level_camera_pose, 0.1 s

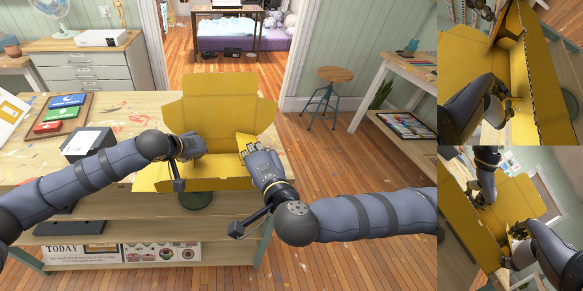R 96 412 370, 12 74 66, -39 -58 72, 57, tips 16 14 124, 22 86 125, 4 85 125, -12 85 122, -27 85 110. L -82 470 463, -19 87 45, -87 7 -49, 0, tips 13 -37 104, 19 -51 107, 7 -45 62, -10 -43 56, -22 -41 51. Base. Head -1 42. Camera 500, 0 67 75, 100 0 0
R524603343512574566461442572057t500500500i500500500m500500500r500500500l500500500 L480618366481587545413507451000t500500500i500500500m500500500r500500500l500500500 B500500500 E500500

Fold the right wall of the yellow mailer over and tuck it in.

R524604345511574567461441571057t499498500i500499500m500501500l500503499 L480622365481588543413505452000t507477486i505521483m500500501
